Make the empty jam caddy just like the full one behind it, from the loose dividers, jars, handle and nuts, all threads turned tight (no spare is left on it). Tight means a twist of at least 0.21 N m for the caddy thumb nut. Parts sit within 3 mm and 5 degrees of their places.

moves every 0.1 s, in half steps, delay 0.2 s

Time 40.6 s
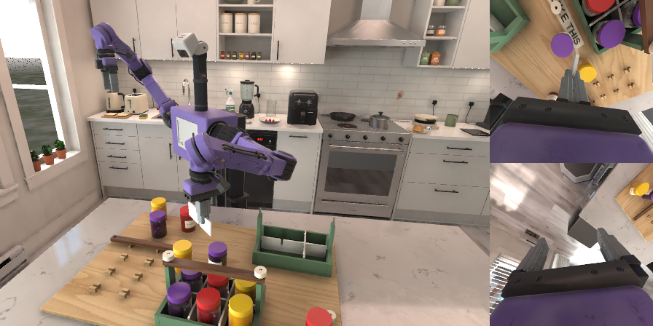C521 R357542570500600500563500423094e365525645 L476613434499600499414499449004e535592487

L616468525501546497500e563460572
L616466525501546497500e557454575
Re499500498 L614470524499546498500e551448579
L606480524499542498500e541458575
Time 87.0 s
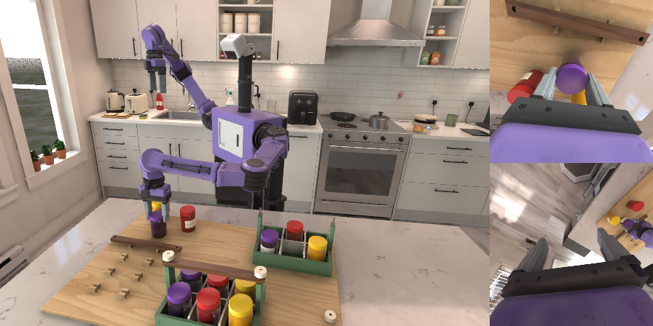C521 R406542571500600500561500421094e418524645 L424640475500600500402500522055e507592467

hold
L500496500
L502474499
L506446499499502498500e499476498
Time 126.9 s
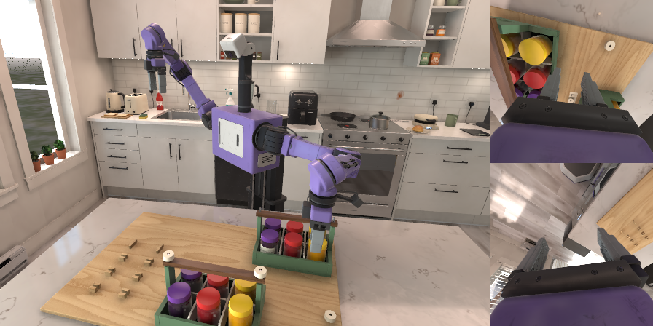C521 R406542571500600500561500421094e417524645 L550623411499600502478501402041e585586484

L522538402
L518530423
L513520446
L509512464
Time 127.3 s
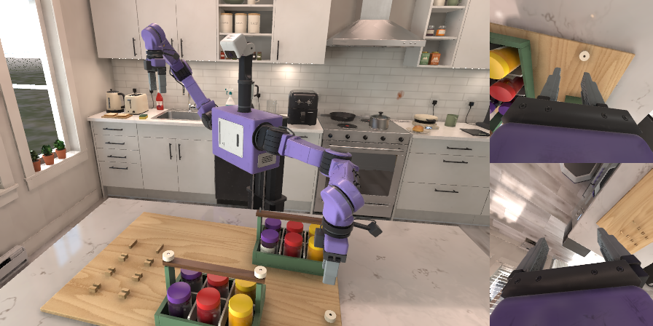C521 R406542571500600500561500421094e417524645 L554630393499600502478502402041e572583474

L506506478
hold
hold
hold
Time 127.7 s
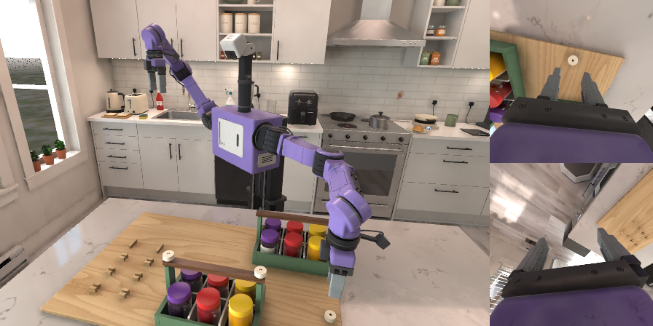C521 R406542571500600500561500421094e417524645 L555632388500600501478500402041e567582471

L502500499
hold
L500500500
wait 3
L500522500
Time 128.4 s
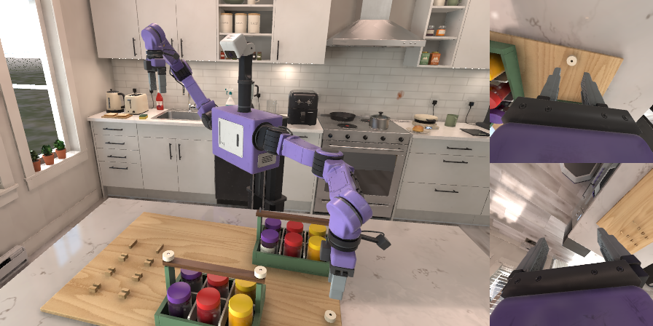C521 R406542571500600500561500421094e417524645 L556632388500600500478500402041e567582471

L500546500
L500574500
L499584498
L499586498
L500576500
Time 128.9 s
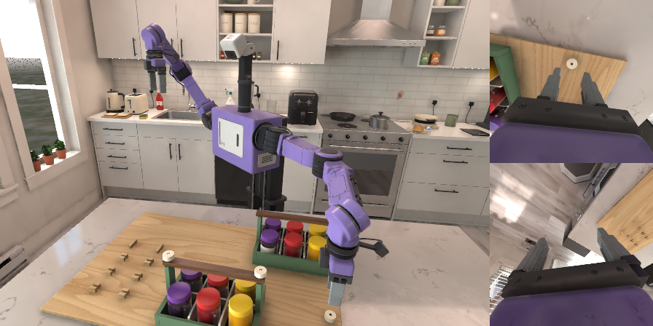C521 R406542571500600500561500421094e417524645 L555641388500600500478500402041e567584471

L503558501
L501540502
L500520500
L500508500
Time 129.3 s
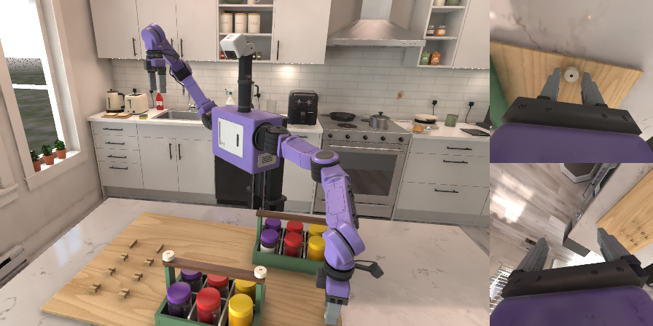C521 R406542571500600500561500421094e417524645 L556654388500600501478501402041e565585470

hold
hold
L500500500500500500460
hold
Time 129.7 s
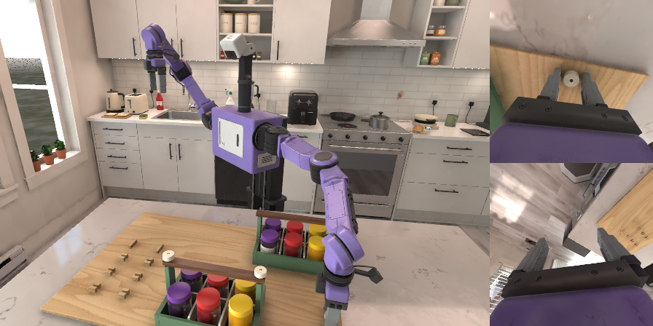C521 R406542571500600500561500421094e417524645 L556656388500600500478500402041e565586470

hold
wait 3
L500474504
L500450512
L506426534
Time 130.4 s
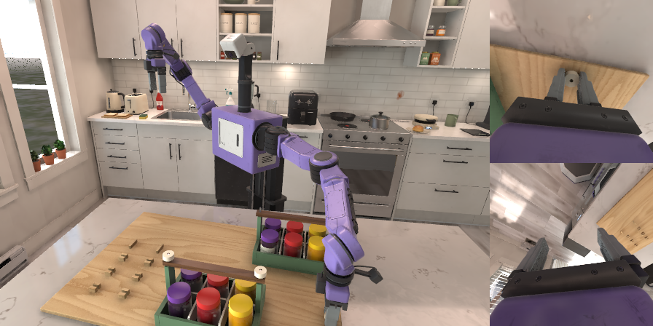C521 R406542571500600500561500421094e417524645 L556656388500600500478500402027e565585470

L511418558
Re501500502 L514416580500500500500e590498564
L515418590
L517420597
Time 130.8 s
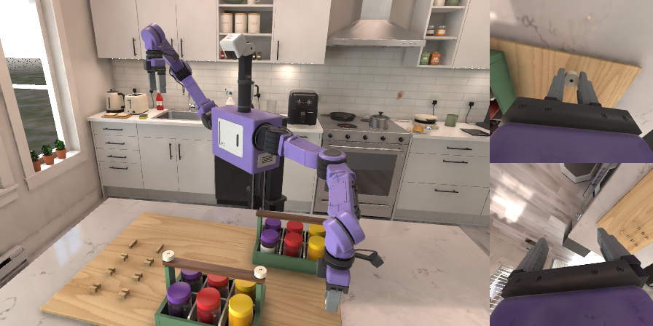C521 R406542571500600500561500421094e417524645 L556643394500600499478499402027e578585478

L515420598
L515422598
L515422598
L515422598
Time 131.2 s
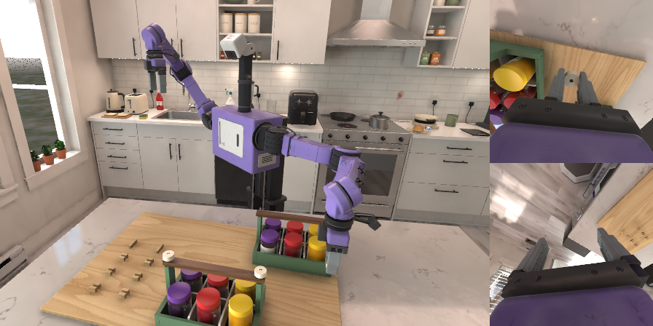C521 R406542571500600500561500421094e418524645 L559629411500600499478499402027e591584491

L515426598
L515442598e537480571
L514462596
L511486584
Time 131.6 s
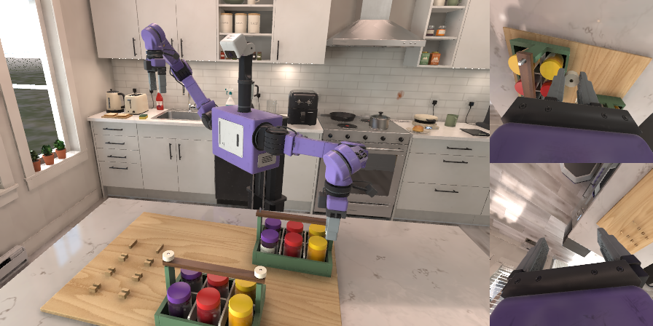C521 R406542571500600500561500421094e418524645 L562615428500600499478499402027e598582503

L510500566
L507508544
L505508529
L502504515
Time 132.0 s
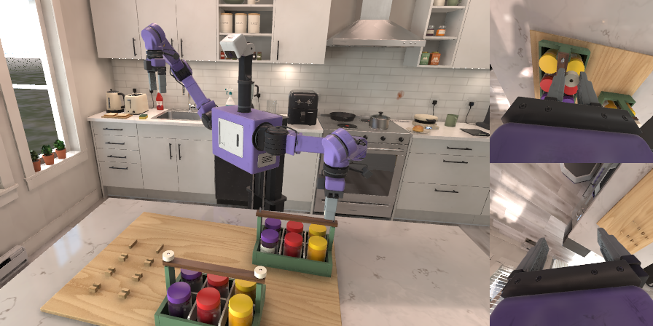C521 R406542571500600500561500421094e418524645 L564612442500600499478499402027e602582514

hold
hold
hold
hold
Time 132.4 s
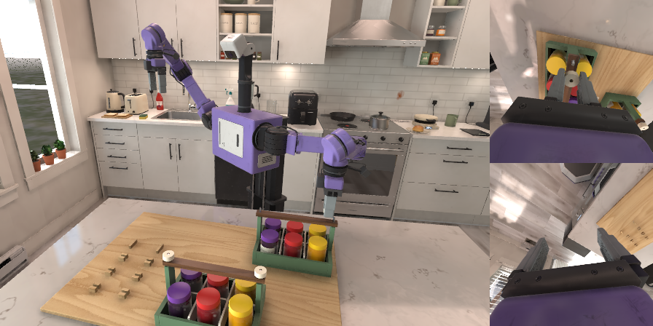C521 R406542571500600500561500421094e418524645 L564613445500600500478500402027e603583516

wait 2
L513502499
L525504495
L529508495
L523512496
L512516497
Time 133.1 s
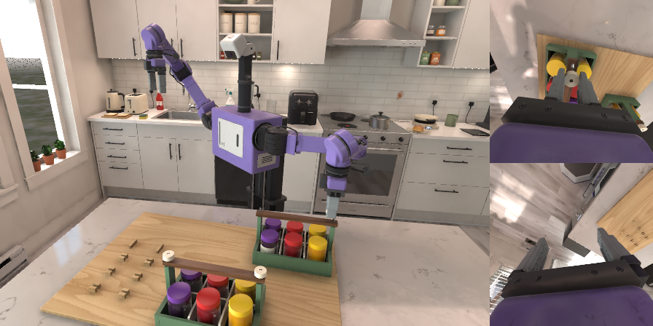C521 R406542571500600500561500421094e418524645 L568614444500600500478500402027e603583517

L505518497
L500512500
hold
hold
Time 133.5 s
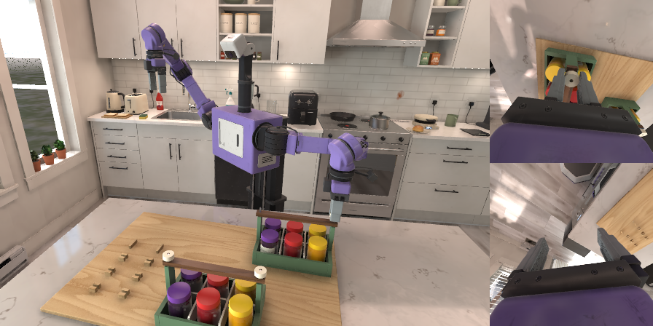C521 R406542571500600500561500421094e418524645 L569617444500600500478500402027e603584517

L500500500
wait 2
L500504500
L500508500500508500500
L500508500500544500500
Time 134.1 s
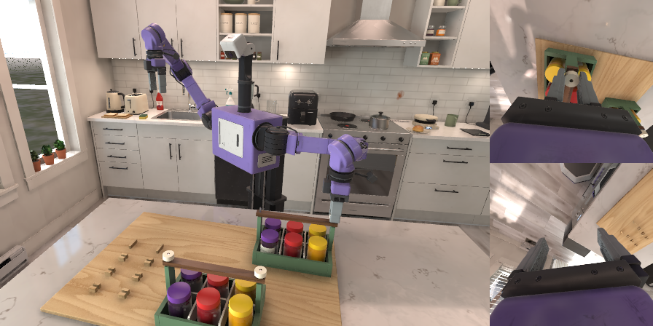C521 R406542571500600500561500421094e418524645 L569617444500600500478500402027e603584517

L500504500500584500500
L500500500500614500500
L501500502500622500500
L501500502500626500500
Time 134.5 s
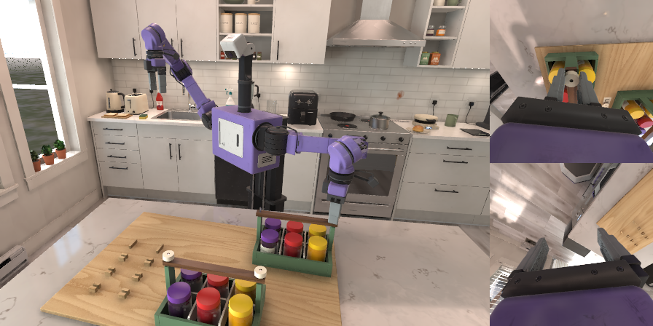C521 R406542571500600500561500421094e418524645 L569618444500600500440500420027e603582518

L501500502500626500500e500466507
L501500502500626500500
L501500502500624500500
L501500502500624500500
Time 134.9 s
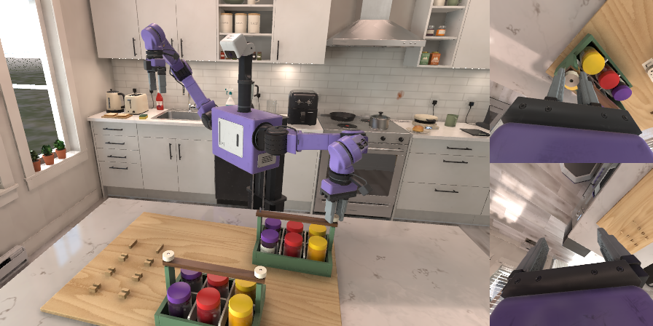C521 R406542571500600500561500421094e417524645 L569618444500600500401500485027e603576519

L501500502500626500500
L501500502500626500500
L501500502500626500500e495468507
L501500502500626500500
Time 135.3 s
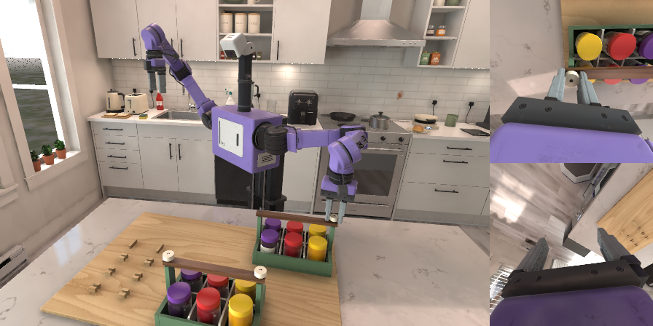C521 R406542571500600500561500421094e417524645 L569618444500600500419500558027e603571520

L501500502500626500500
L501500502500626500500
L501500502500626500500
L501500502500626500500
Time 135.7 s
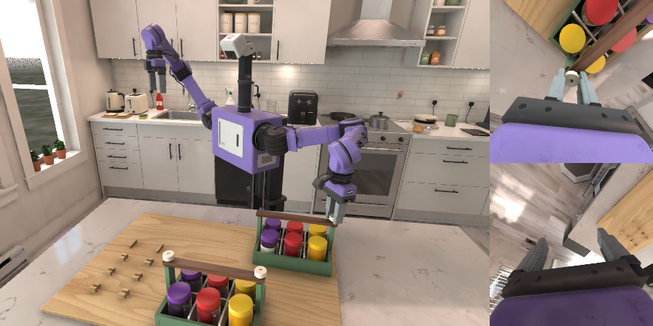C521 R406542571500600500561500421094e418524645 L569618444500600500483500599027e602567521

L501500502500626500500
L502500499500624500500e494476501
L502500499500618500500
L502500499500582500500
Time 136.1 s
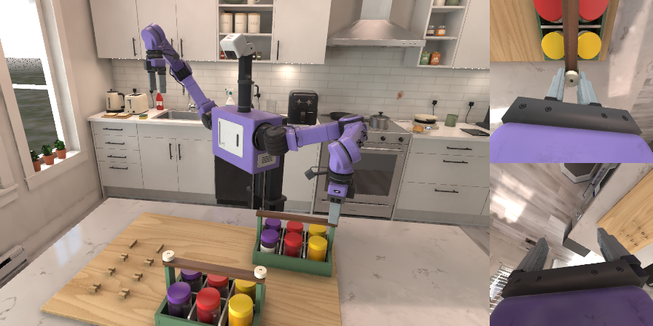C521 R406542571500600500561500421094e418524645 L569618444500600500557500582027e601563522

L502500499500542500500
hold
hold
hold
